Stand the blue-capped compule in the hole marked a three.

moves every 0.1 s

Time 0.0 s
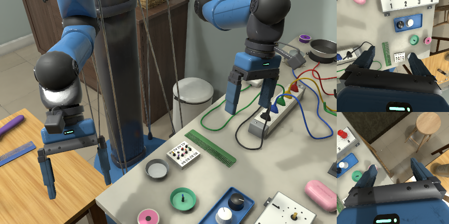C541 R458627337517580443406497467094e439594449 L547617387492596475412482456094e532589474

hold
L497501499500496501500
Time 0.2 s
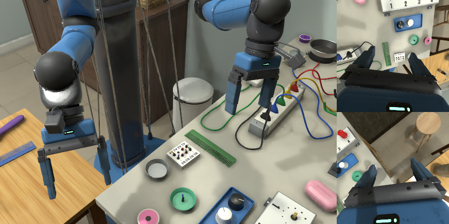C541 R458627337517580443406497467094e439594449 L547617387492596475413481455094e532589474

L494503497500491502491
L487507493500480504500
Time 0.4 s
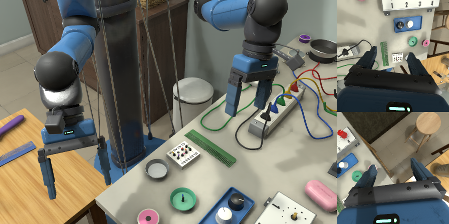C541 R458627337517580443406497467094e439594449 L545618386493596474418480447085e531589474

L479511489500468507489
L474514486500461509500
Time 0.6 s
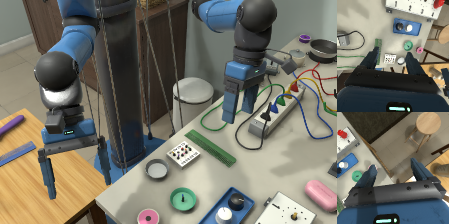C541 R458627337517580443406497467094e439594449 L540621383495596472437475426074e530589474

L474514484500459510490
L475514484499460510500
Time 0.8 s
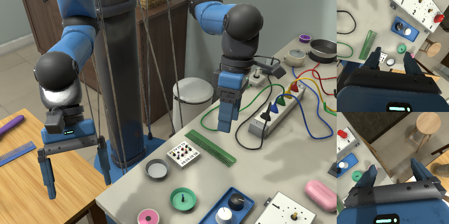C541 R458627337517580443406497467094e439594449 L534624380496596471465471411064e528589474

L476514484498460511490
L477513485498460511500
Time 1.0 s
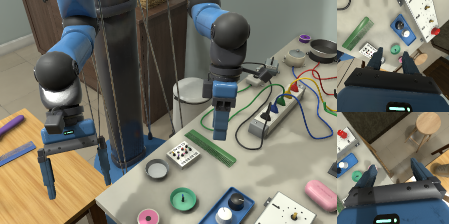C541 R458627337517580443406497467094e439594449 L530626377497595469488469406054e526589473

L478513484498459511489
L478514484497459512500
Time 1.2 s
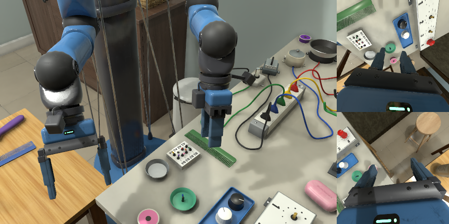C541 R458627337517580443406497467094e439594449 L524630372500594467528468410043e524588471

L480514484497460513490
L482515485497460513500
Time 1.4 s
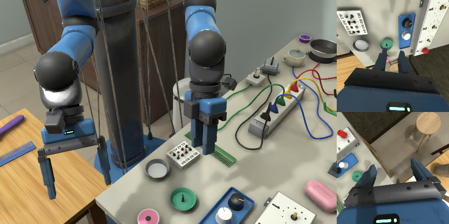C541 R458627337517580443406497467094e439594449 L519634369502594465557470424033e522587469

L483516485497461513490
L484518486496461514500
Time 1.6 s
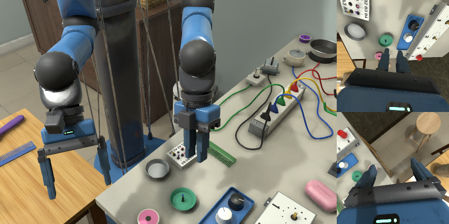C541 R458627337517580443406497467094e439594449 L516638365503593463580475445023e521586467

L486519487495460514491
L488520488495461514500
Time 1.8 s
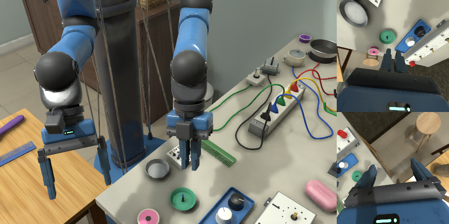C541 R458627337517580443406497467094e439594449 L513642362505592461595483473014e519585465

L491521488495461515500
L494524489496468513500
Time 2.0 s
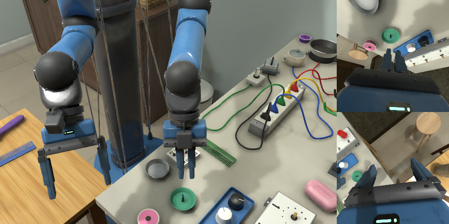C541 R458627337517580443406497467094e439594449 L511647360507591459600493501014e518584463

L496527490497478509500
L498524492498487505500
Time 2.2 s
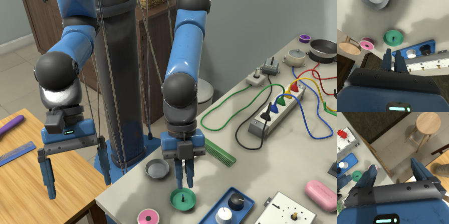C541 R458627337517580443406497467094e439594449 L510653358507591459599499515014e517582460

L500518494
L501510497
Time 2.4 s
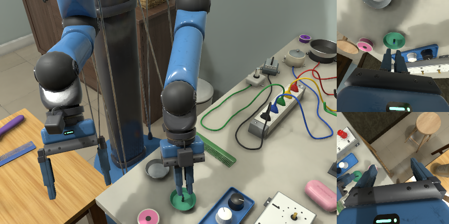C541 R458627337517580443406497467094e439594449 L510656356508591459598500518014e517580457

hold
L500500501
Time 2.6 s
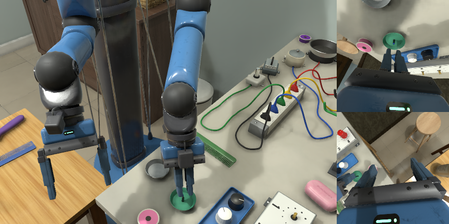C541 R458627337517580443406497467094e439594449 L510657356507591458598500518014e517580456

hold
hold
L500502499
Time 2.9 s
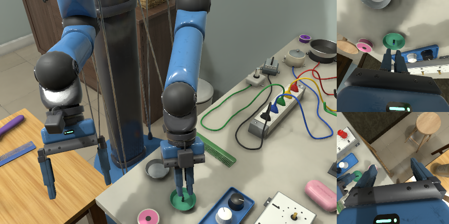C541 R458627337517580443406497467094e439594449 L510657356507591458598500517014e517580456

L500505499500499500500
L500508499
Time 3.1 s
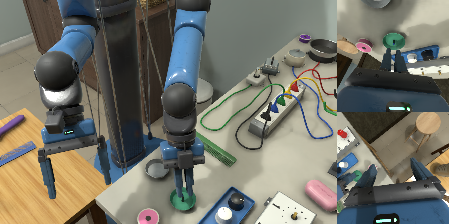C541 R458627337517580443406497467094e439594449 L510658356508591458598500518014e517580456

L500510499500499500500
L500510498
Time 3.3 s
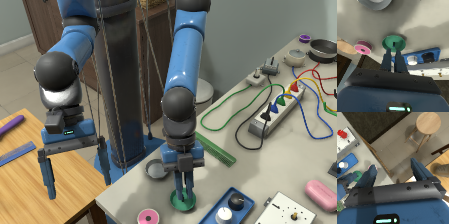C541 R458627337517580443406497467094e439594449 L510661356508591459598500519014e516579454

L500509498500499500500
L501508499
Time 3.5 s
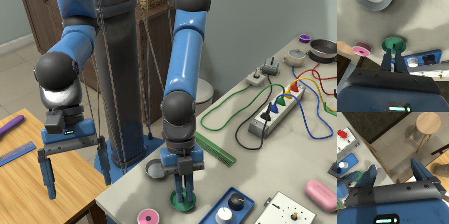C541 R458627337517580443406497467094e439594449 L510663355508591459598500519014e516577452

L500505500
L500502500
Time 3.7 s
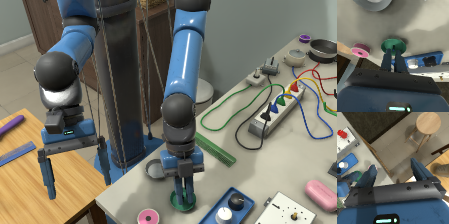C541 R458627337517580443406497467094e439594449 L510664355508591459598500520014e516576451

L500500500
hold
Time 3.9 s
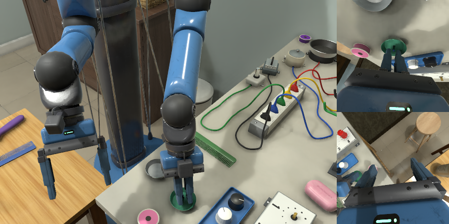C541 R458627337517580443406497467094e439594449 L510664355508591459598500520014e516576451

L500500501500500500497
hold
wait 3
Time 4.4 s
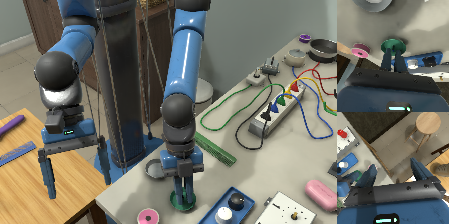C541 R458627337517580443406497467094e439594449 L510664355508591459598500520014e516576451

hold
hold
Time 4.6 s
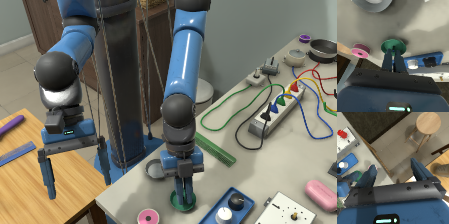C541 R458627337517580443406497467094e439594449 L510664355508591459598500520011e516576451

L500500500500500500497
hold
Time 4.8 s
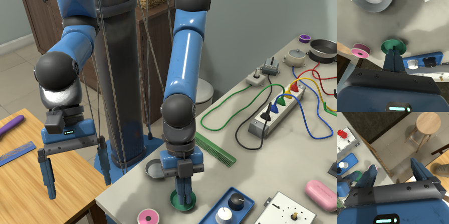C541 R458627337517580443406497467094e439594449 L510664355508591459598500520006e516576451

L500500500500500500497
hold
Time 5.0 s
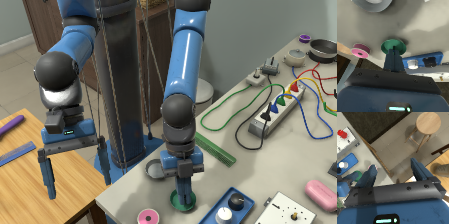C541 R458627337517580443406497467094e439594449 L510664355508591459598500520004e516576451

hold
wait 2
L500493500500500500508
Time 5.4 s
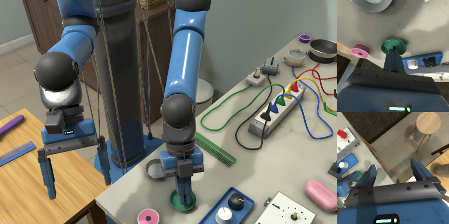C541 R458627337517580443406497467094e439594449 L510664355508591459598500520004e516576451

L500485501500501500500
L499476508501507500500
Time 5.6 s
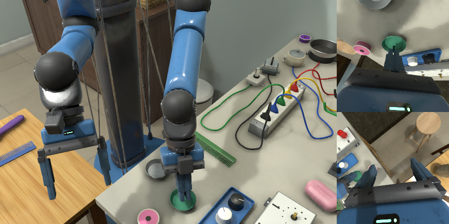C541 R458627337517580443406497467094e439594449 L510661355508591459598500519004e516578453

L498472518501514500500
R500499501 L497480530501517500500
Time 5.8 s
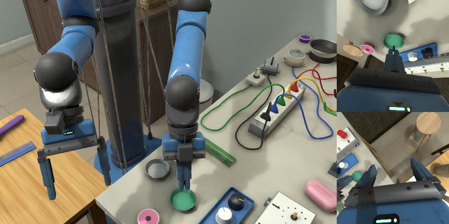C541 R458627337517580443406497467094e439594449 L510654361502591459600500506005e518583460

L497490538501518500500
L497496540500518500500
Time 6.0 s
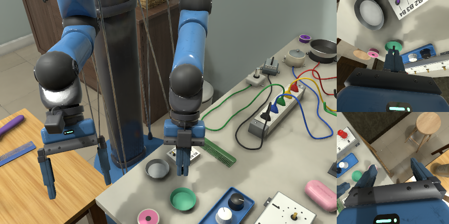C541 R458627337517580443406497467094e439594449 L509652370497591459600500492005e519587470

L497498541500518500500
L496499541500518500500
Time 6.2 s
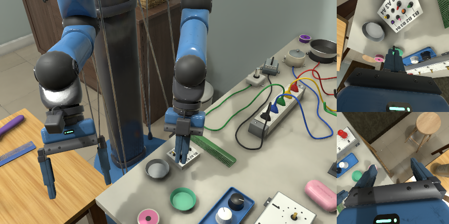C541 R458627337517580443406497467094e439594449 L508652379491591460598500478005e521591479

L496500540500518501500
L497505536499515501500
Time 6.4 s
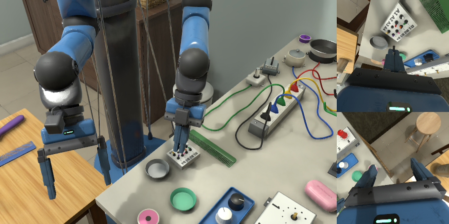C541 R457627337517580443406497467094e439594449 L507652385487591461595500468005e522593488

L498510529499512500500
L499513517
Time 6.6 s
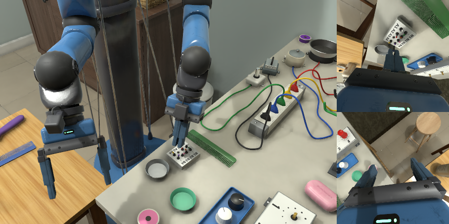C541 R458627337517580443406497467094e439594449 L507654393483591462591500458005e523594494

L500512505500502500500
L500507501
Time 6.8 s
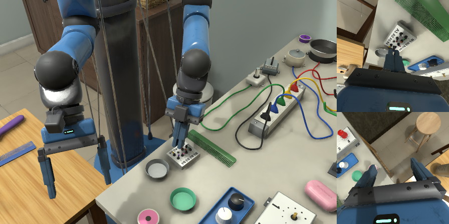C541 R458627337517580443406497467094e439594449 L507657394482591462591500458005e523594495

hold
L500500500
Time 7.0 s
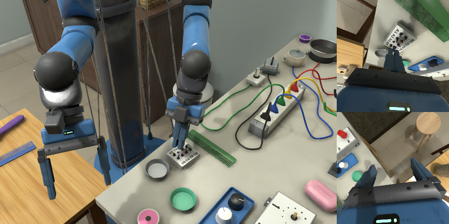C541 R458627337517580443406497467094e439594449 L507657393482591462591500458005e523594495

hold
hold
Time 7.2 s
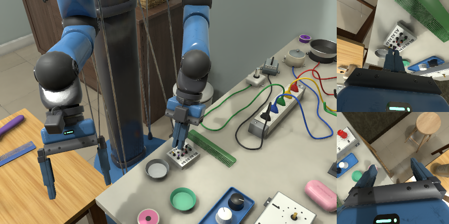C541 R458627337517580443406497467094e439594449 L507657393482591462591500458005e523594495

L500502500
L499504500
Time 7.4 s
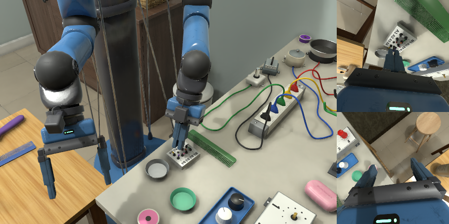C541 R458627337517580443406497467094e439594449 L507658394482591462591500458005e523594495

L499504500
L500504500
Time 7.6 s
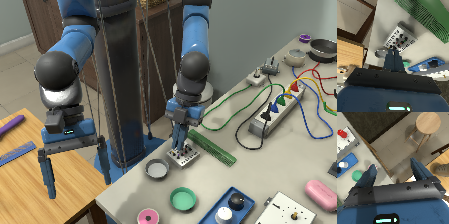C541 R458627337517580443406497467094e439594449 L507659394482591462591500458005e523594495

L500505500
L500505500
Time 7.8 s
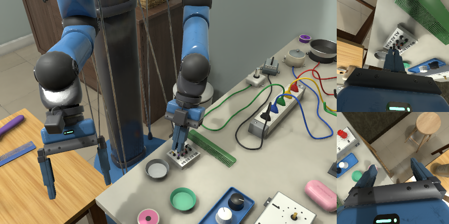C541 R458627337517580443406497467094e439594449 L507660394482591462591500458005e523594495

L500504500
L500504500
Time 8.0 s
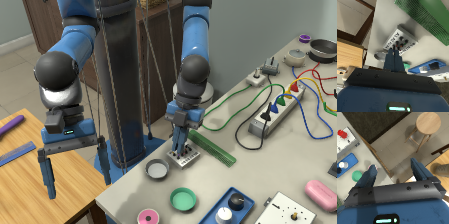C541 R458627337517580443406497467094e439594449 L507661394482591462591500458005e523594495

L500504500
L500504500
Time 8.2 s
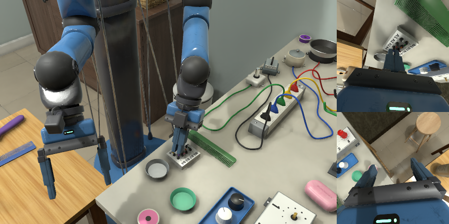C541 R458627337517580443406497467094e439594449 L507662394482591462591500458005e523594494

L500504500
L500504500
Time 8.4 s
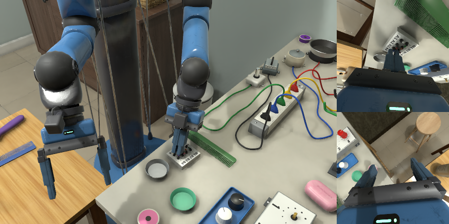C541 R458627337517580443406497467094e439594449 L507663393482591462591500458005e523594494

hold
L500502501
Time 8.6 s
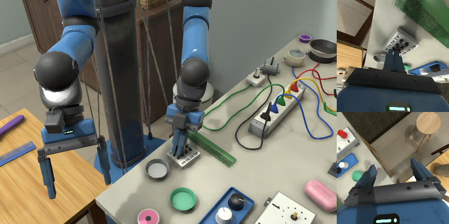C541 R458627337517580443406497467094e439594449 L507663393482591462591500458005e523594494

hold
L500500500500500500500
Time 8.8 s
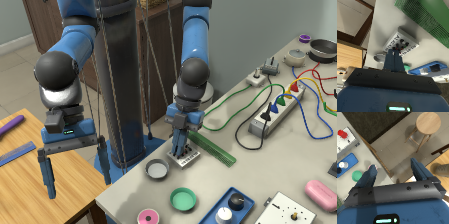C541 R457627337517580443406497467094e439594449 L507663394482591461591500458005e523594494

hold
hold
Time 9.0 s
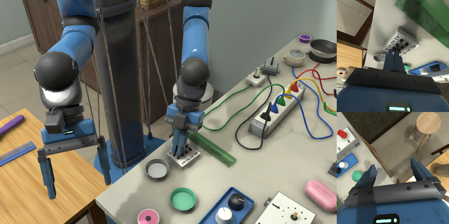C541 R458627337517580443406497467094e439594449 L507663393482591461591500458005e523594494

hold
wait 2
L500500501500500500510
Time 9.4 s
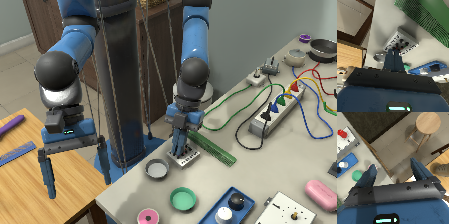C541 R458627337517580443406497467094e439594449 L507663393482591461591500458005e523594494

L500500501500500500504
hold
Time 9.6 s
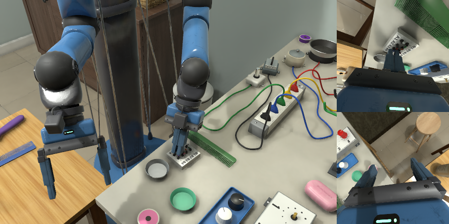C541 R458627337517580443406497467094e439594449 L507663394482591461591500458005e523594494

L500497500
L500493500
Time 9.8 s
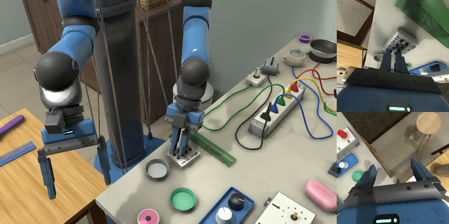C541 R458627337517580443406497467094e439594449 L507663394482591461591500458015e523594495

L500487500500500500497
L500482501500500500540
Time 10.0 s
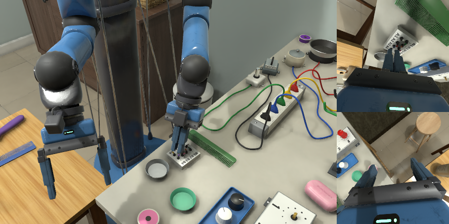C541 R458627337517580443406497467094e439594449 L507661394482591461591500458008e523594495

L502475504500500500540
L504469509500500500540
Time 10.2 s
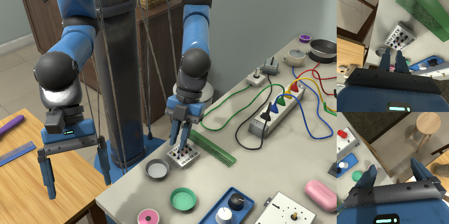C541 R458627337517580443406497467094e439594449 L507654394482590461591500458026e523594497

L507465516500500500534
L510463521
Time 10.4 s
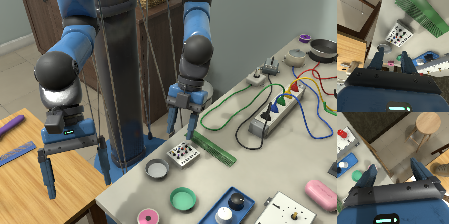C541 R457627337517580443406497467094e439594449 L508647398482590461591500458048e523594500

L509469519
L506479513
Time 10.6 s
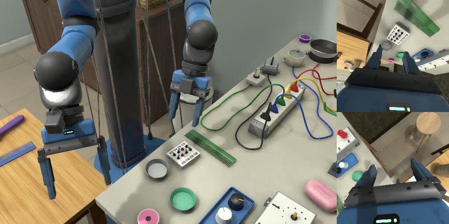C541 R458627337517580443406497467094e439594449 L511639402482590461591500458060e524595504

L503490506501500500500
hold
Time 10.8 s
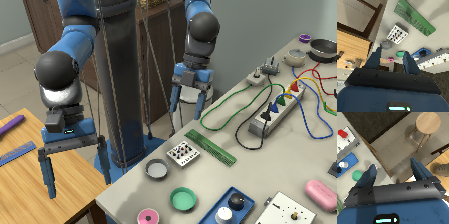C541 R458627337517580443406497467094e439594449 L511637404482591461591500458060e524595506

hold
L500500500
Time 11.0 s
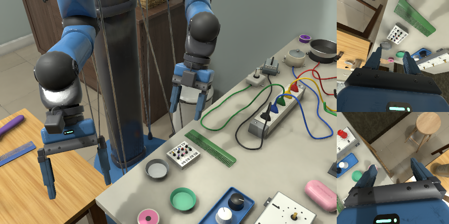C541 R458627337517580443406497467094e439594449 L511637404482591462591500458060e524595505

hold
hold
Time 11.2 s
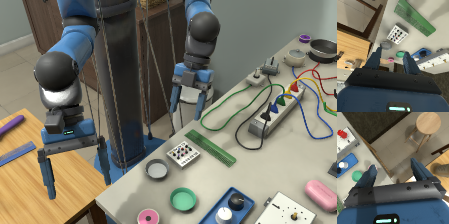C541 R458627337517580443406497467094e439594449 L511637404482591462591500458060e524595505

hold
hold
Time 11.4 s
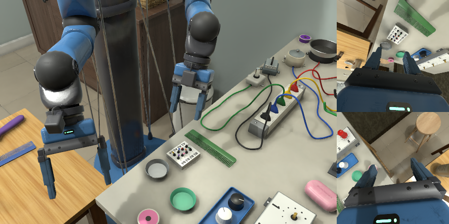C541 R458627337517580443406497467094e439594449 L511637404482591462591500458060e524595505

hold
hold
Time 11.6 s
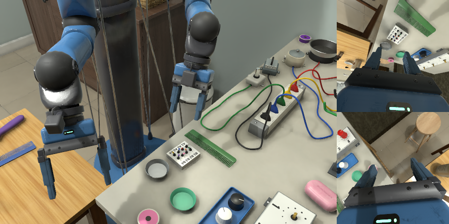C541 R458627337517580443406497467094e439594449 L511637404482591462591500458060e524595505

hold
hold
